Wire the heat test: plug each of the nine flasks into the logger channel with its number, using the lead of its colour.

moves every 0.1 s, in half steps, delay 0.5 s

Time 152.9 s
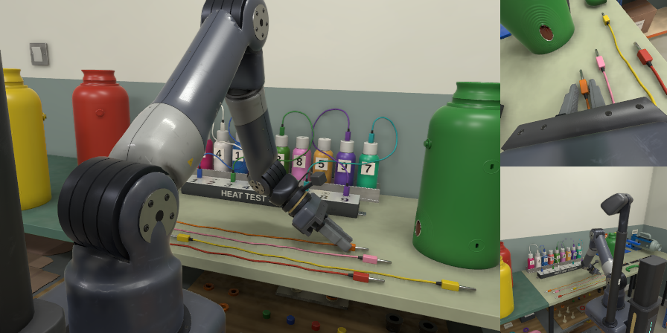C513 R556584439577558475469501405023e493475422

hold
hold
hold
R498488500
R498474502504502500500
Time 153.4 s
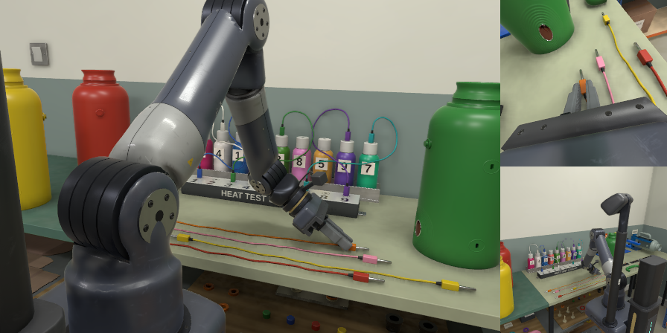C513 R556584439577559475469500405012e493475421

R494458513516506500500
R489446524528512500500
R486446530539518503500
R484454534545524508500
R483462538548526510500
R479466543548526512500
R476468549548524512500
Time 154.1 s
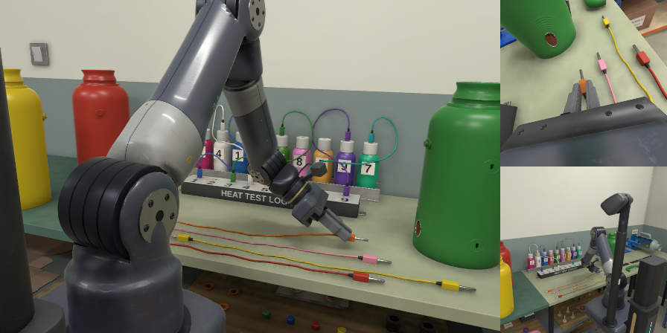C513 R555578441576561478466508406012e491471418

R475470556548524514500
R473474562548524516500
R472476564547524518500
R470478568547524520500
R468482570545524521500
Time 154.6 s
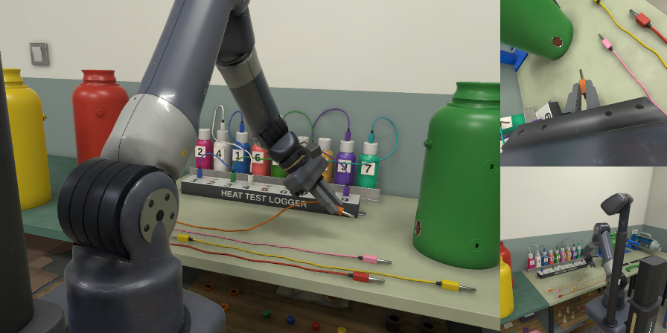C513 R550566452567574490445541427012e485461409

R469486572543524523500
R469490574543524525500
R471494574541526525500
R471496574540526527500
R471498574540526529500
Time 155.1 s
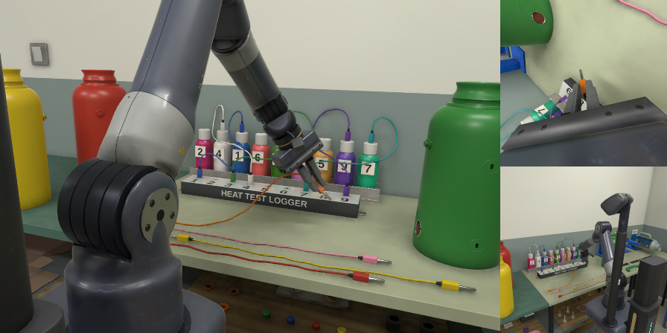C513 R543560470554583511424554464012e482458405

R474502570538528530500
R478506563534528528500
R481508559532528528500
R488508550528524527500
R491510541523522523500
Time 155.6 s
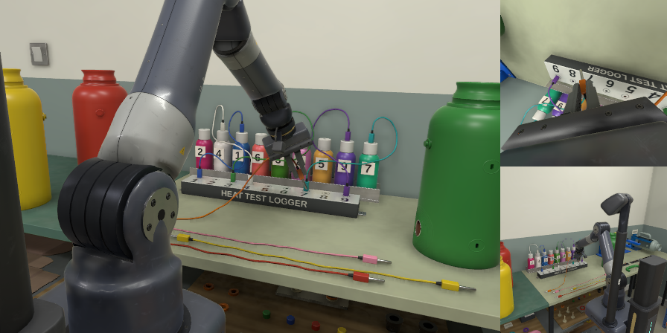C513 R535558490539586533408540504012e482460408

R496514535516516516500
R498516531511510511500
R501512522
R501508512
R502504504500500502500
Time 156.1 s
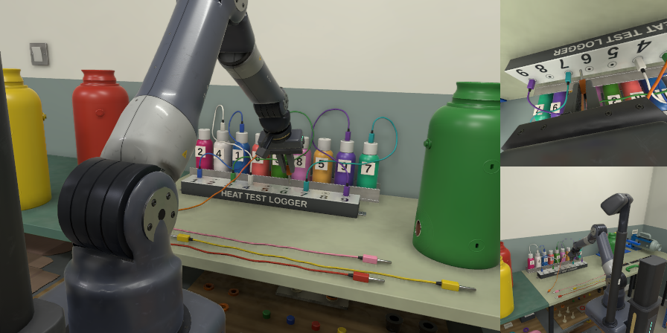C513 R530560507528582550407510536012e484464414

hold
hold
hold
hold
hold
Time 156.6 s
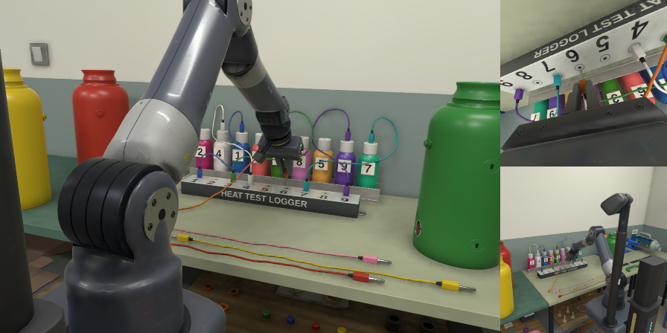C513 R530564513525581554409501542012e486469419

hold
R500498496500500498500
R501498496
R502502498
R502510498
R500514498
R500514498
R500510498
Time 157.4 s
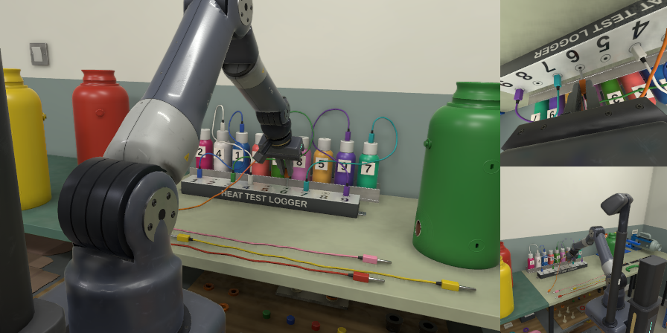C513 R530564513525581553409501542012e486469419

hold
hold
R500500496500500500500
hold
R500498496
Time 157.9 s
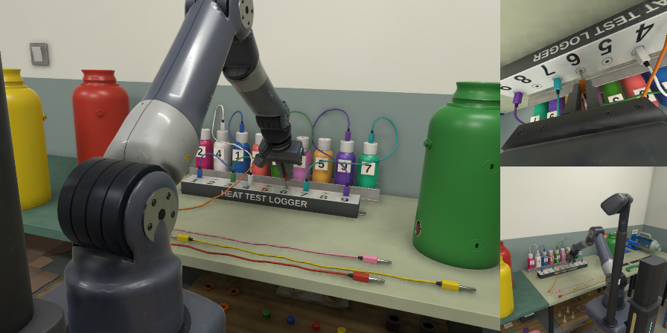C513 R530566513526580554409501542012e486470420

R500500496
R500510496
R500522496
R500526496496500502500
R500524496
R499522494494500503500
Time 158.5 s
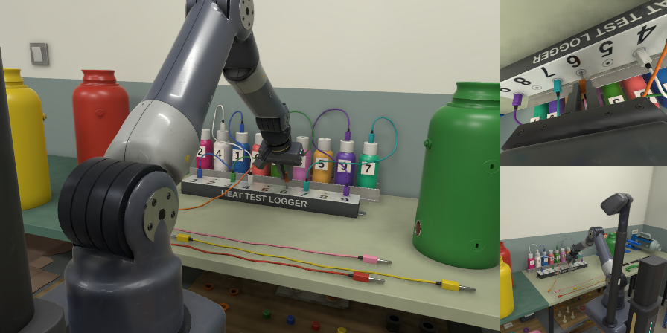C513 R530567513526580554409501542012e486471420

R499526494
R499526494
R499526494
R499526494
R499530494
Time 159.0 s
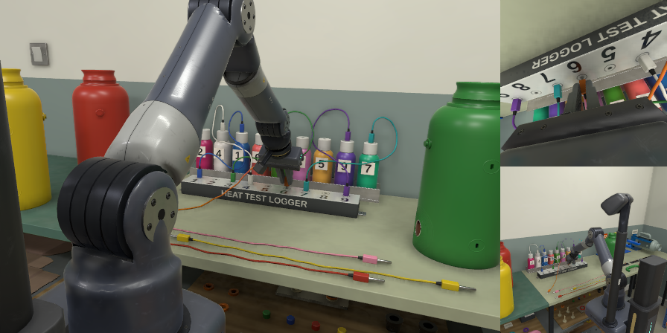C513 R530571514525580554409500542012e487472422

hold
R499530494492500503500
hold
hold
R499518494494500501500
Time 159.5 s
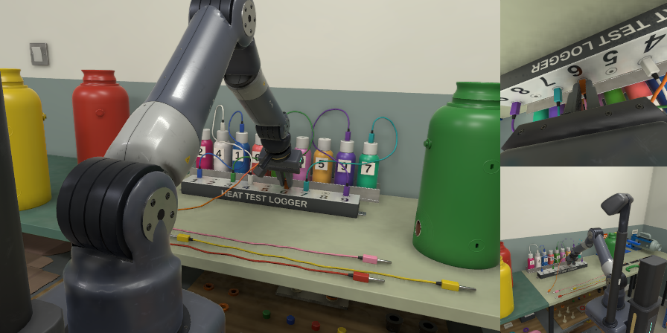C513 R530572514525580554409500542012e488473423

R499508494496500500500
R500500496498500500500
R500494496
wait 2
R500496496500500500524
R500498496
hold
